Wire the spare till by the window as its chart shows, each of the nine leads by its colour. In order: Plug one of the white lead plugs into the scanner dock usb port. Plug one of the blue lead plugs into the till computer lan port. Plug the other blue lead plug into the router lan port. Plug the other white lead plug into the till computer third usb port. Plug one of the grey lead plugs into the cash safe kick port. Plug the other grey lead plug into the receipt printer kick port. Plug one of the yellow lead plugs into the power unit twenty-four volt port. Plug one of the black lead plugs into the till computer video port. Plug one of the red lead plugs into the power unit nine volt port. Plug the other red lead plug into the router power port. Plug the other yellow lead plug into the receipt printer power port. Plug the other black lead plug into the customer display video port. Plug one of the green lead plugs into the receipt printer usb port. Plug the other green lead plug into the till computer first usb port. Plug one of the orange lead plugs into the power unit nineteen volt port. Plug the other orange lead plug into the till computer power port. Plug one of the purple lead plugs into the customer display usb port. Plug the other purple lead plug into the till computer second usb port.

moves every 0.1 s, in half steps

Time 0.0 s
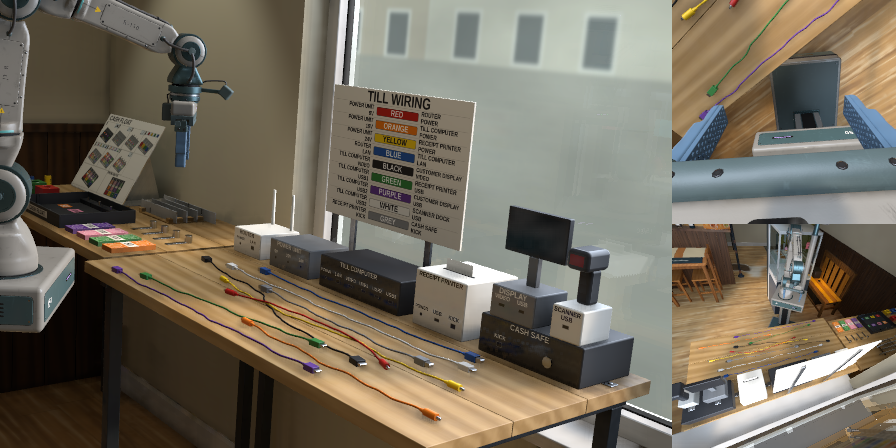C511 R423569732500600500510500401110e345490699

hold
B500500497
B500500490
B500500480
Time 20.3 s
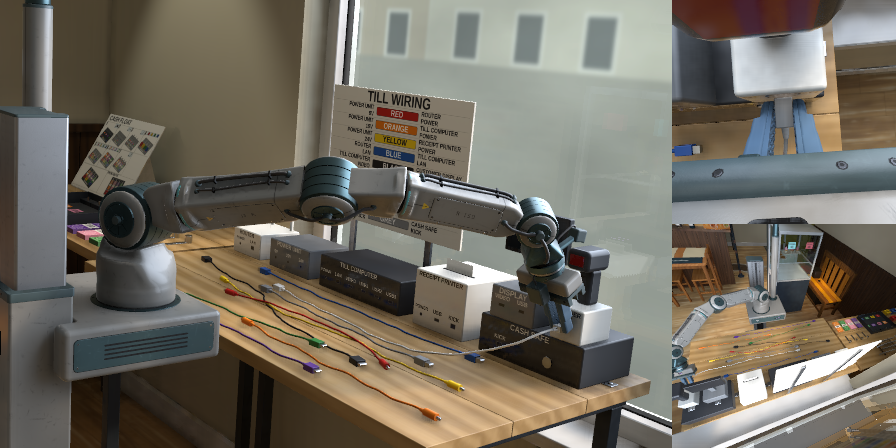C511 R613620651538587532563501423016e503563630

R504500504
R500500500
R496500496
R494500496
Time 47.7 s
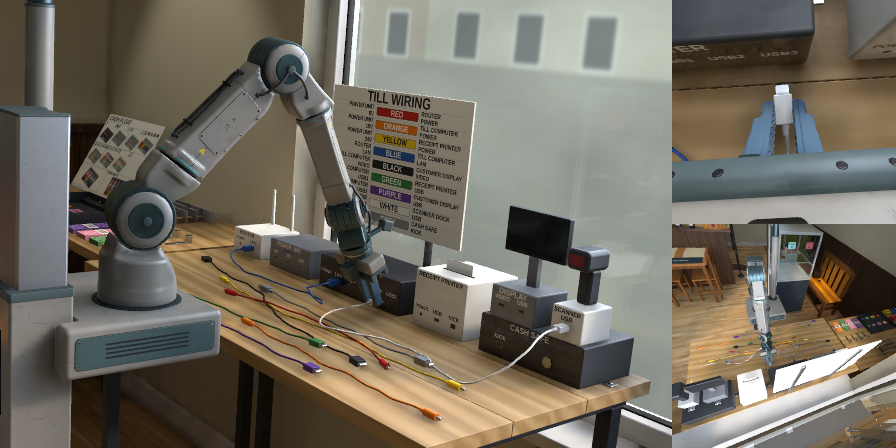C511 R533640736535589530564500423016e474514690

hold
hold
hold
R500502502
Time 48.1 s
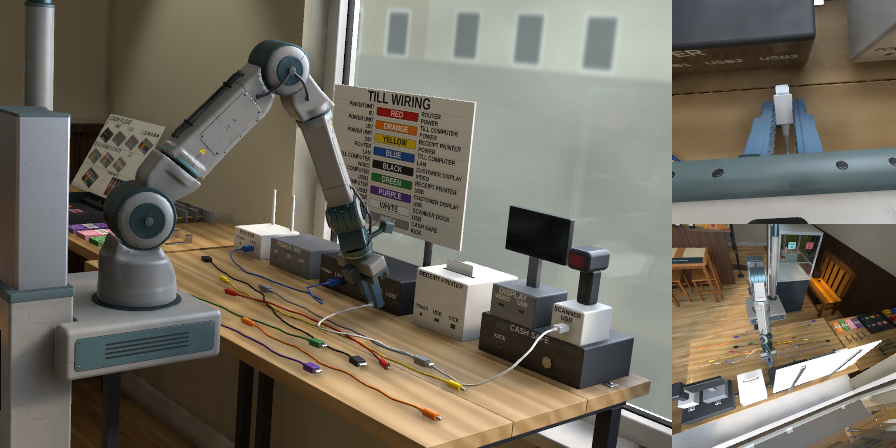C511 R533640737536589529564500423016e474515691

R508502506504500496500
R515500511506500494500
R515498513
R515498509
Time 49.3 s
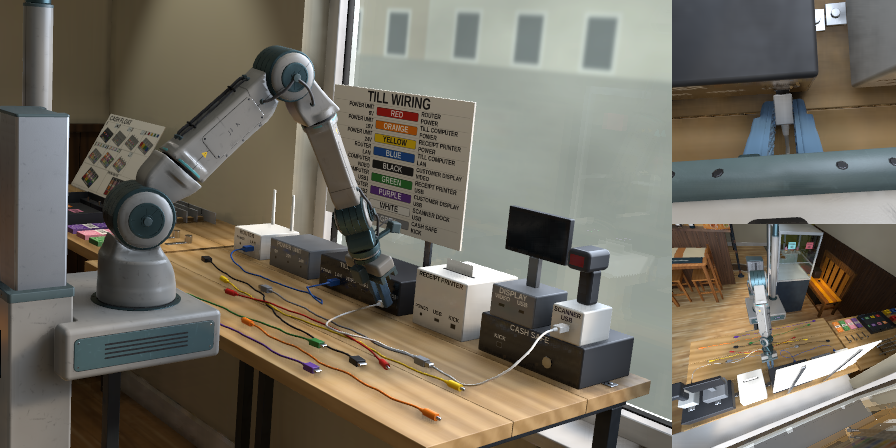C511 R538641741537587531564500423016e477518692

R521500515
R515500511
hold
hold
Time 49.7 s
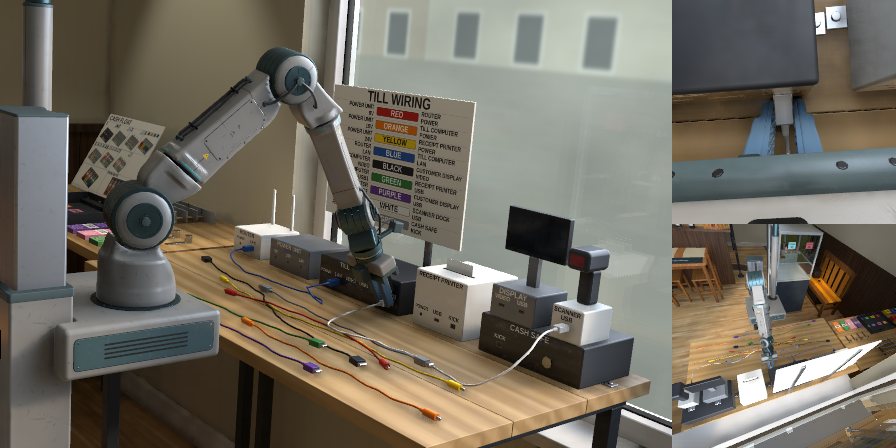C511 R539641741537588530563500423016e479519690

R510500507
R506500504
R500500498
R496500496502500498500
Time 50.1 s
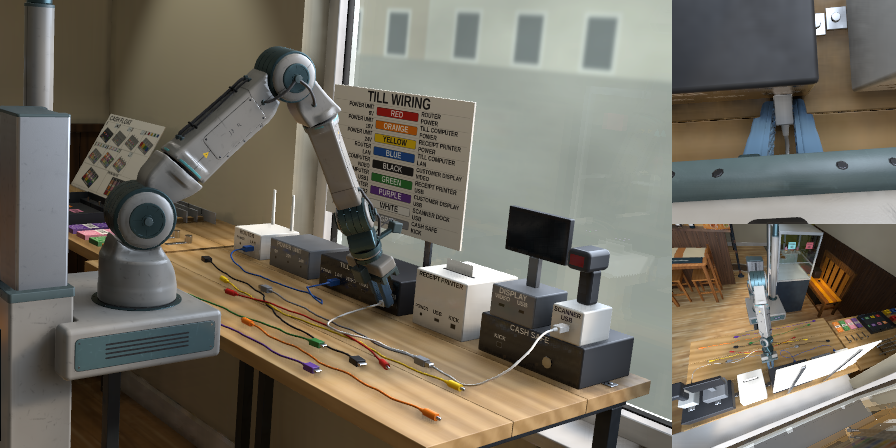C511 R539641741538587532564500423016e477518692

R496500496
hold
hold
R496500496500500500513
hold
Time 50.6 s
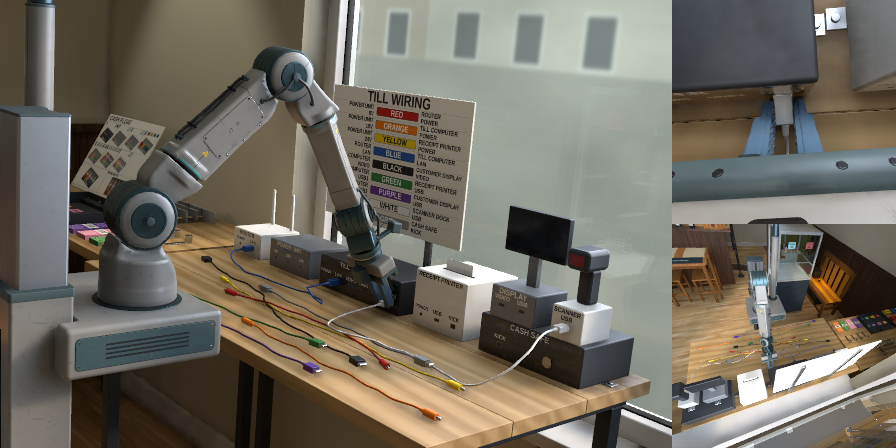C511 R539641741539587532563500423023e476518694

hold
hold
R498492496
R494474492
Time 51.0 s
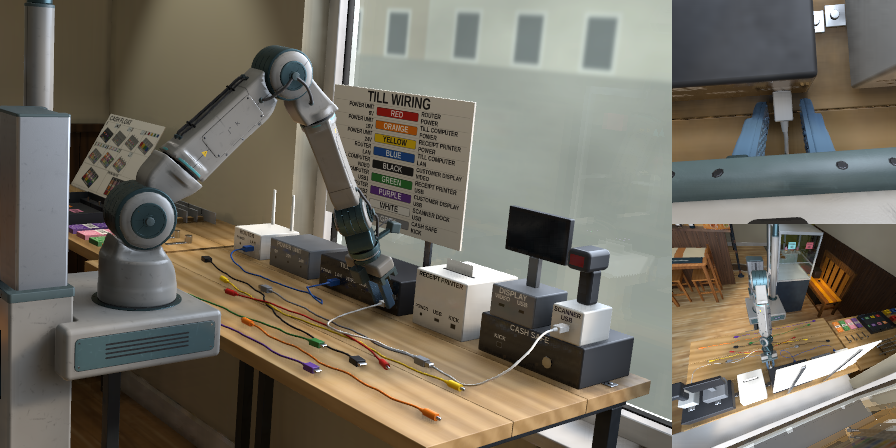C511 R538640741538587532563500423029e475517693

R496464470498514500500
R506464438498536502500
R515472419500550502500
R519482409498554502500
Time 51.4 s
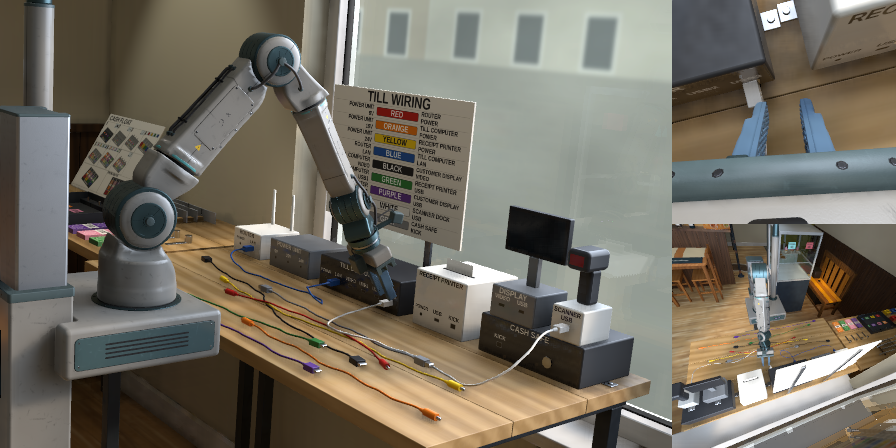C511 R539633729544587522544501410029e469511691

R519490411498554502500
R521494413498556500500
R519498413498556500500e491502517
R517500415498554502500e500506508
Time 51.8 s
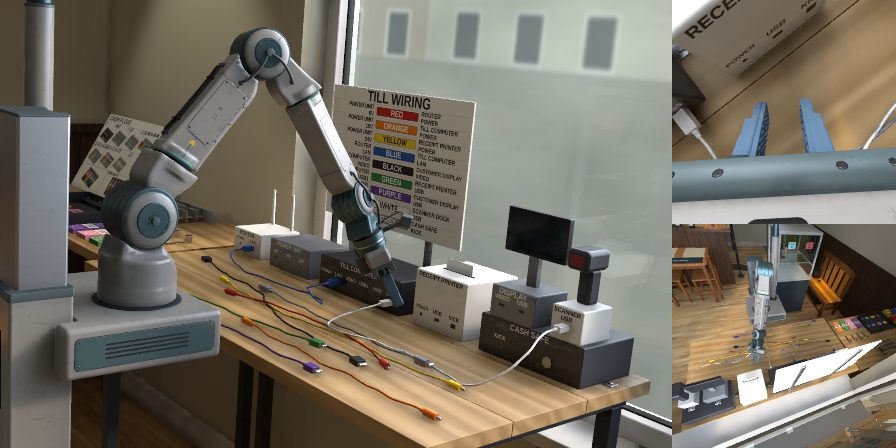C511 R543631710548588503505500400029e464510695

R517500413500556502500e506508506
R515502419500556502500e510510505
R515502419498554500500e516512503
R515502417498554502500e520512499
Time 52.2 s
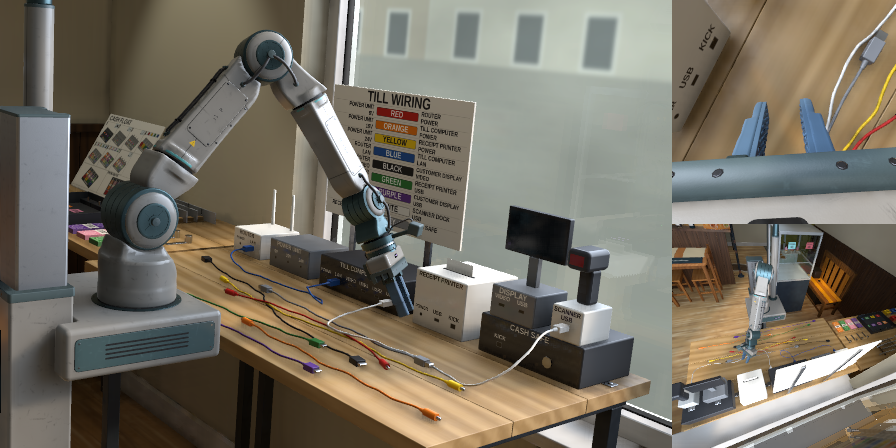C511 R547632692544588483464500407029e467512696

R513502415500554502500e524514495
R513502413500554500500e525516491
R513504417500550500500e527516486
R514504423500540502500
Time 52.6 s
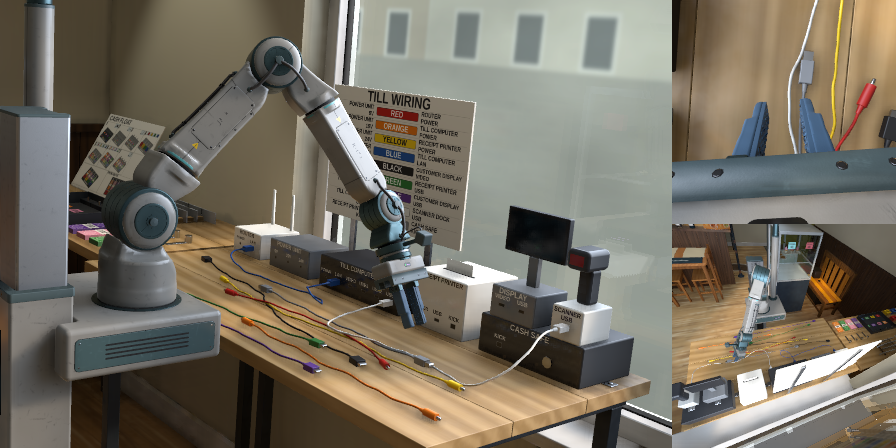C511 R549632674533589468430500428029e472515693

R511510441500526502500
R506520466500514500500
R501522486500506498500
hold
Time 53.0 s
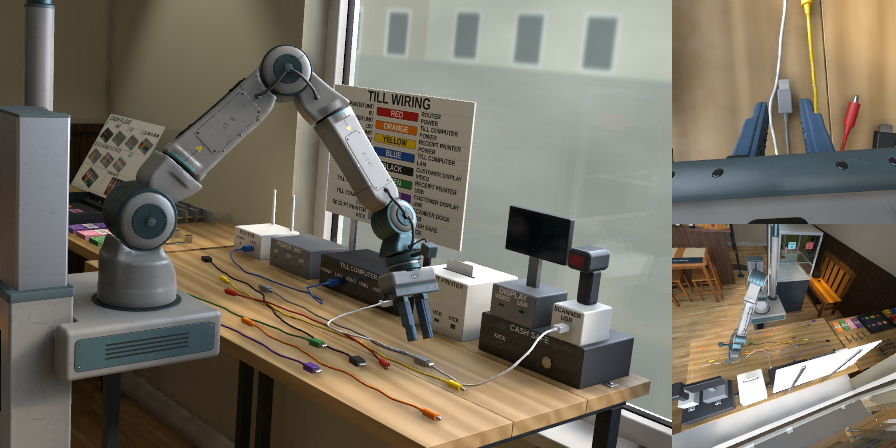C511 R551636665528589464421500438029e477518692

R500502498500500500500
hold
R500500500
R502508498500502500496
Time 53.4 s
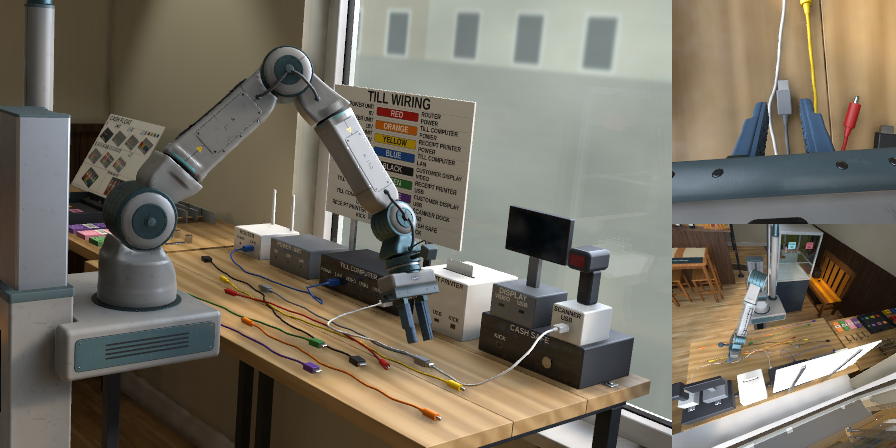C511 R551636665528589464421500439029e477518692

R504524492500504500500
R505534490
R504532494500502500500
R502526498
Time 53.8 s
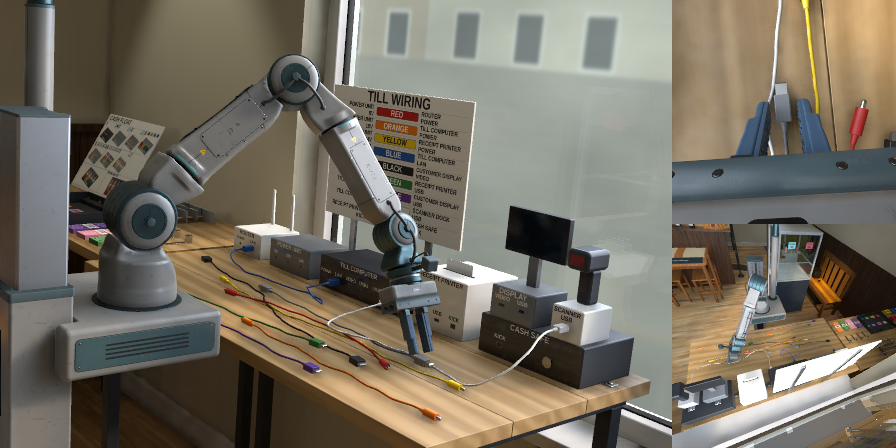C511 R552642663527589464420500440025e481523693

R500518500
R500512500
hold
hold
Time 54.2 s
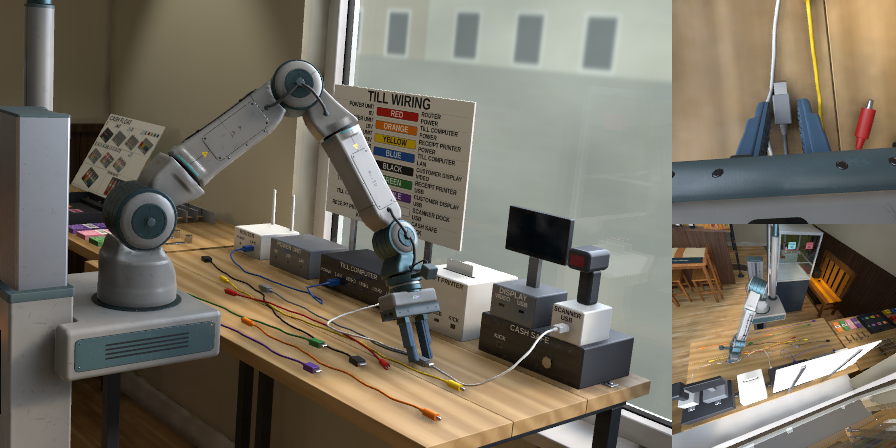C511 R552645663527589464420500440025e482525694

R500498500500500500475
hold
hold
hold
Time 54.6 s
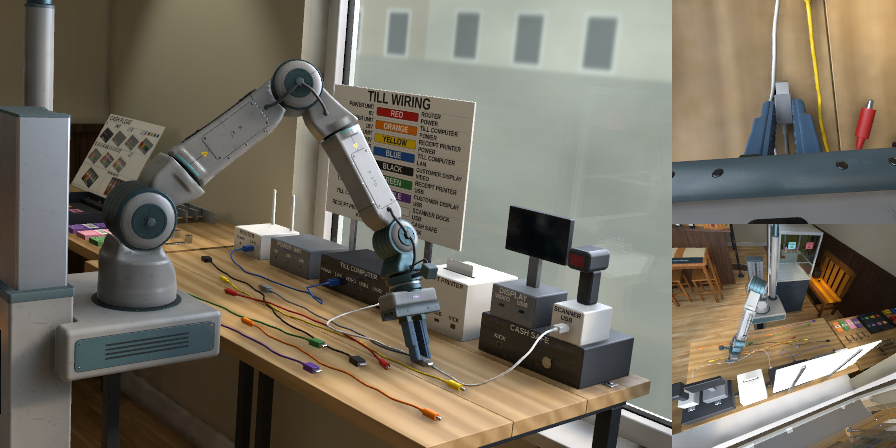C511 R552645663527589464420500441015e482525694

hold
hold
R506482502500494500500
R514458503500486500500
R522434505500474500500
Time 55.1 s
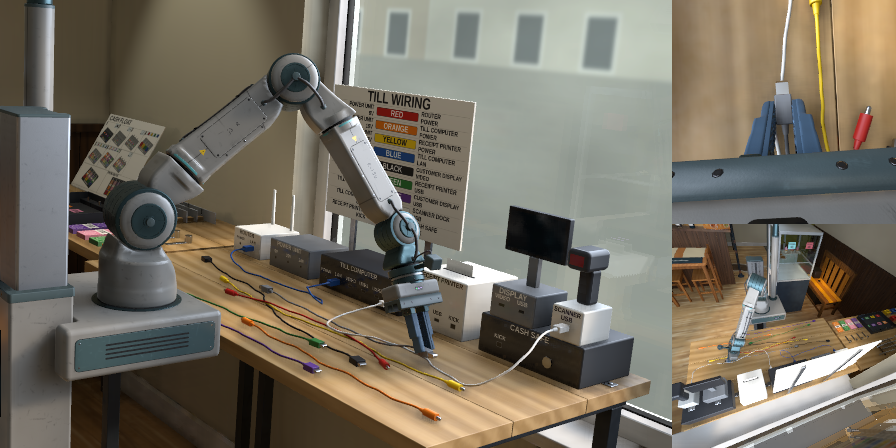C511 R554639664530589466424500435015e481522692

R528426506500464500500
R532444506500456500500
R532472506500450500500
R532486506500448498500
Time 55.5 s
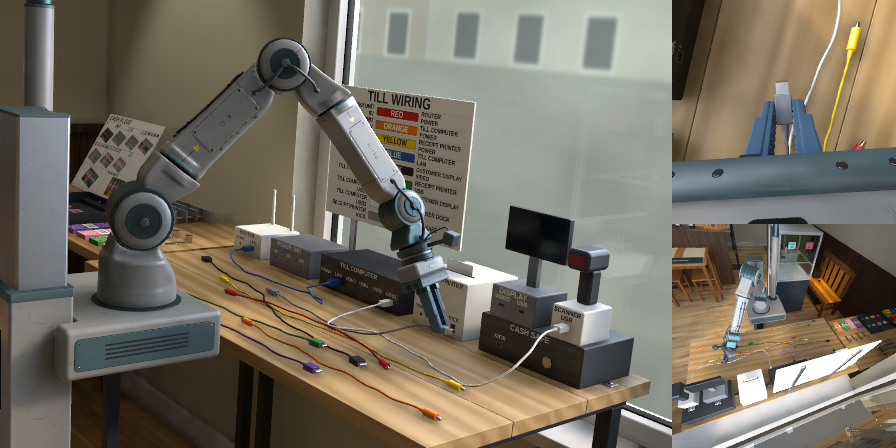C511 R561629665539589477451499413015e477514681

R531488508502446498500
R531488508502446500500
R530488506502446500500
R531488508502446498500
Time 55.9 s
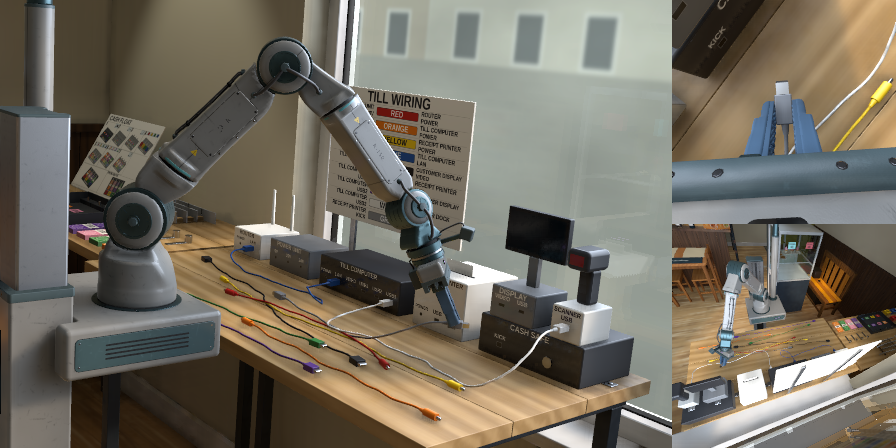C511 R567626667546589495490500401015e478513664

R529488508502448498500
R528488506500448500500
R528488506500446500500
R526488506502446498500
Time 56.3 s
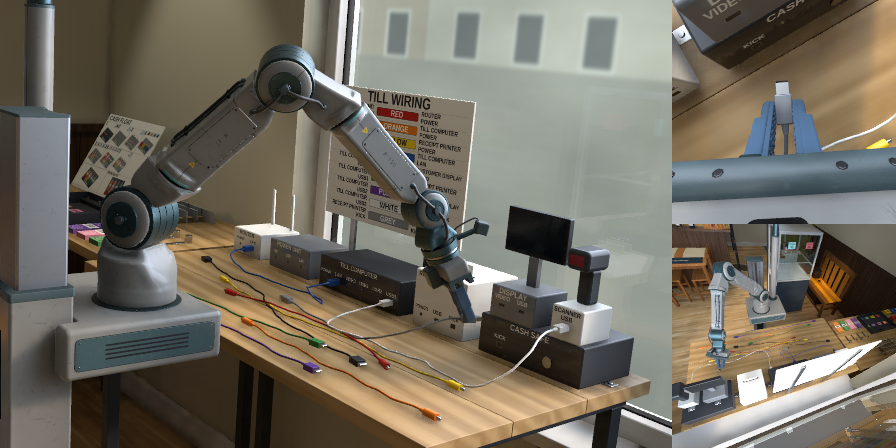C511 R573624668544589513529499404015e481518642

R524492507502448498500
R522520507502454498500
R520552507502462498500
R519568513502474500500
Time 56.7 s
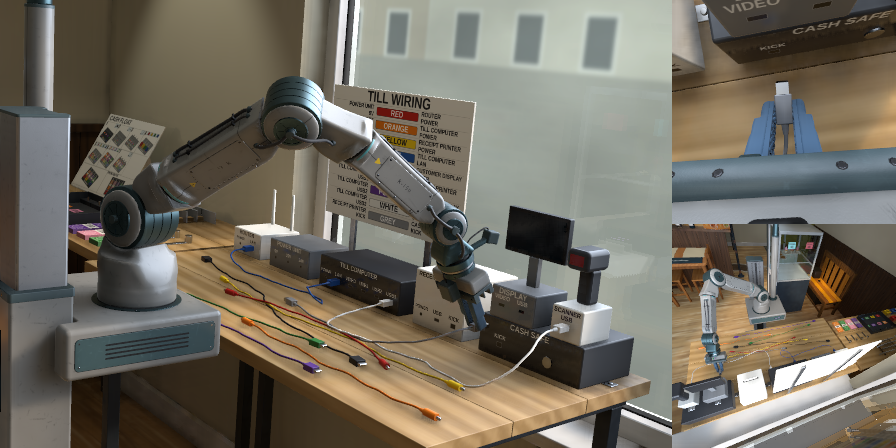C511 R578630670538588527558500418015e485531625

R519564517500486500500
R517550517498492500500
R515536515500494500500e522536499
R508518508500496500500e512524495
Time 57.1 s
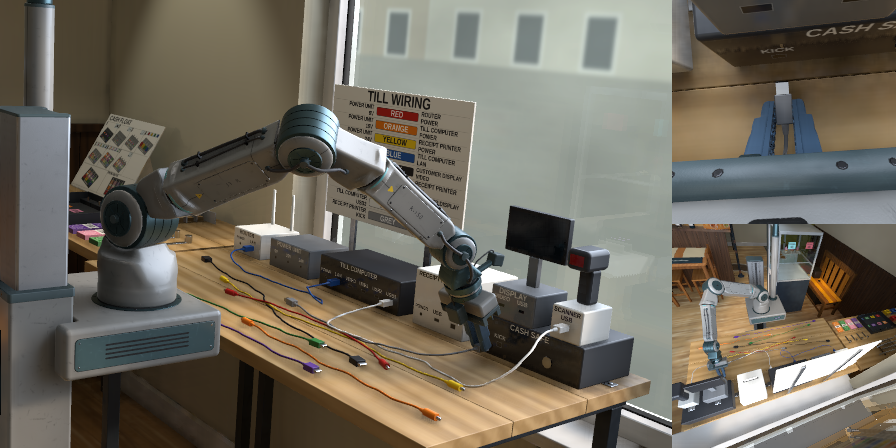C511 R582640673536588530563501422015e492542624

hold
hold
hold
R508498508502500498500
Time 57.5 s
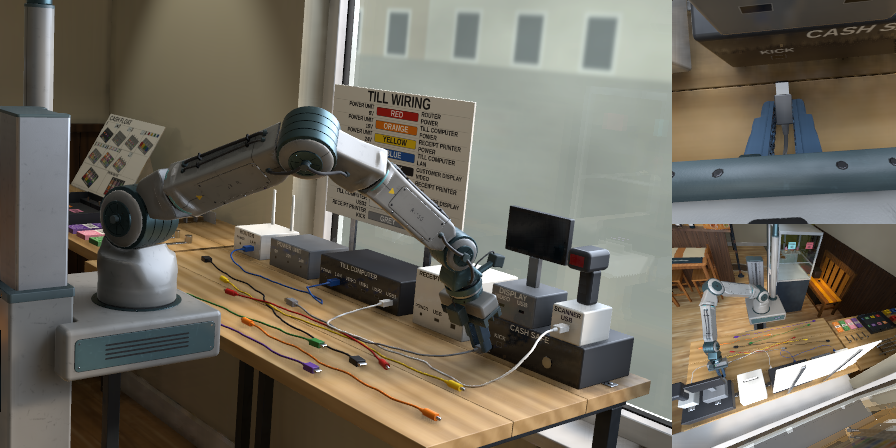C511 R582640673536588530563500423015e493543624

R515498517504500496500
R515498517
R513498511
R510500507
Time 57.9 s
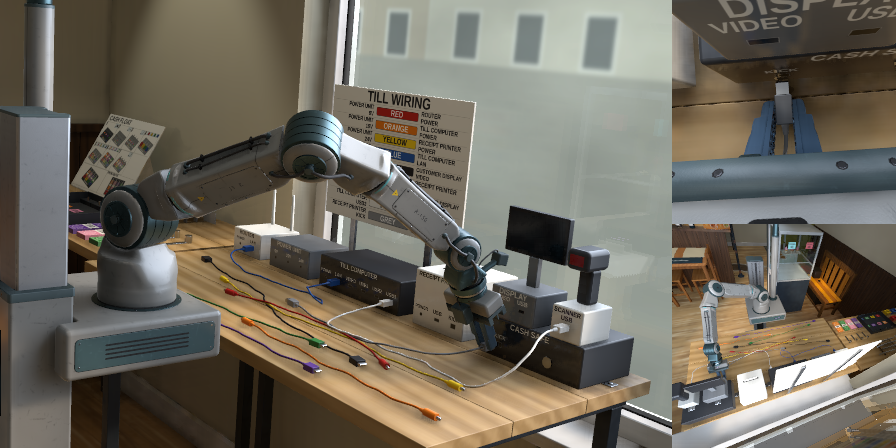C511 R585640676538587531563500423015e494544626

R508502506
R506502506
R506502506
R508502508
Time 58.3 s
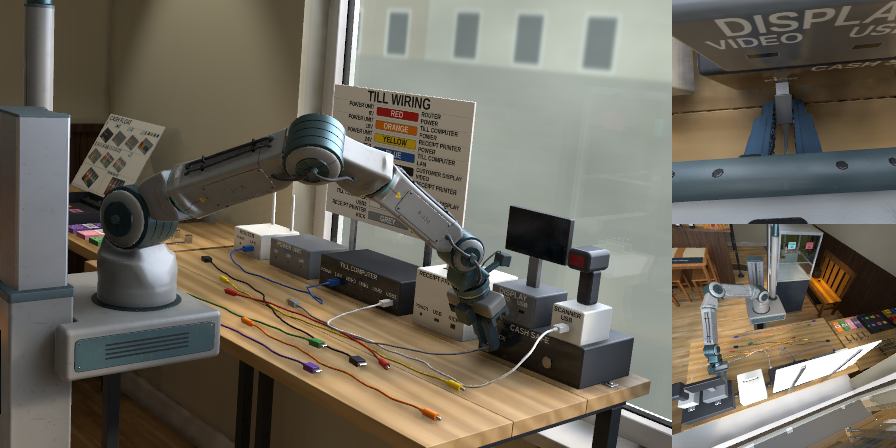C511 R587640677538587531563500423015e495545627

R511500509
R517498515
R523498519
R521498517
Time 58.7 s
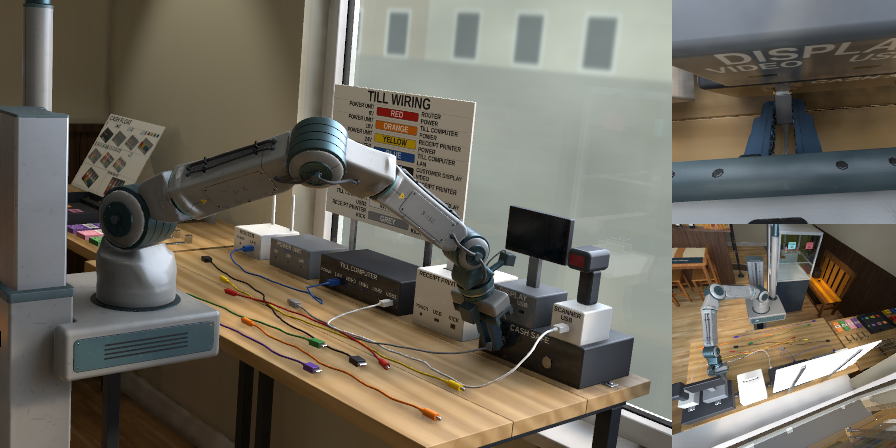C511 R589640679536588530563501423015e497547629

hold
R511500511
hold
hold
R506500508
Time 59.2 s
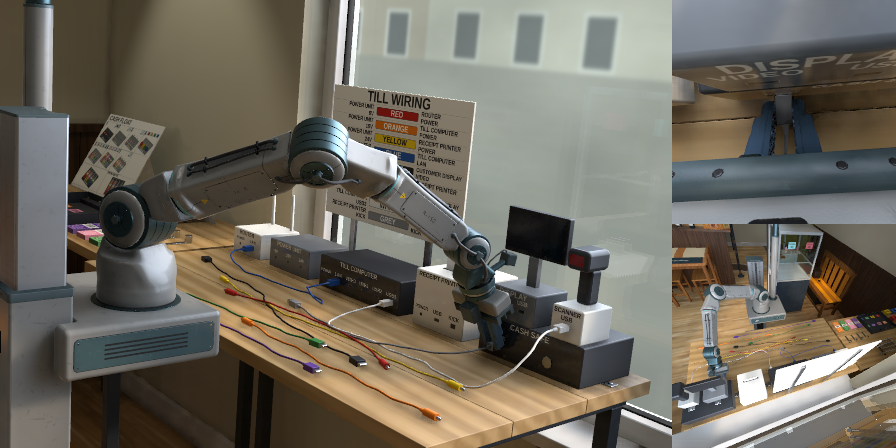C511 R589640679536588530563500422015e497547629

R502500504
R498500502
R496498498
R494498498
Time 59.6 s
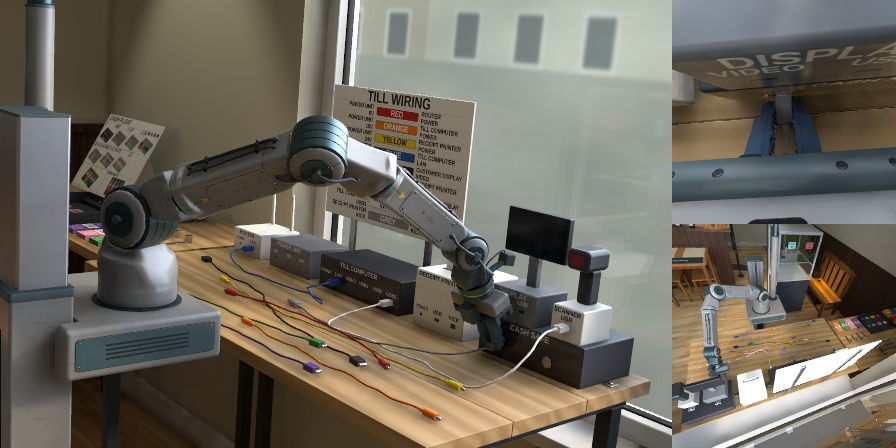C511 R589640679538587531563500422015e497546629

hold
hold
R496498498500498500513
hold
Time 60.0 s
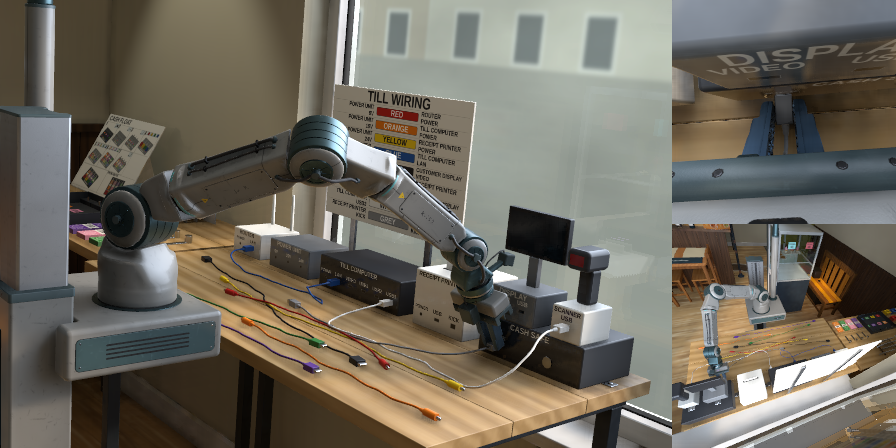C511 R588640679538587531563500423028e497546628

hold
hold
R496492498
R492474494
